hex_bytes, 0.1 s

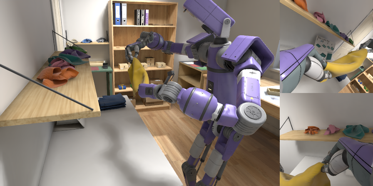R -41 207 1162, 4 74 -67, -96 -16 -24, 0, tips 14 36 125, 21 49 125, 3 45 125, -13 47 122. L 41 313 948, 6 33 94, 100 0 -7, 0, tips 15 -38 125, 21 -51 126, 5 -45 124, -13 -47 121. Base. Camera 1460, 1 33 94, 100 -2 0

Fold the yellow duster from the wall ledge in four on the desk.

7B27ED84181B875811FFF8008008008008008008008008008008008008267F67C98187567E3FFF800800800800800800800800800800800800800800800
